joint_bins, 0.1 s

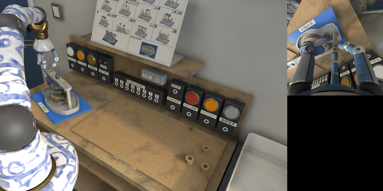R joints -57 58 -24 47 21 77 20, 486 457 163, 1 0 -100, 95 31 1, 20, tips 0 -18 147, 16 9 146, -16 9 146. Torso joints 580. Base. Camera -125 -476 685, 72 42 -55, 54 -84 7

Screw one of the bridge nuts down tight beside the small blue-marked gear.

131 126 136 130 121 126 89 37 128 128 128 128 128 128 128 128 128 128 128 128 128
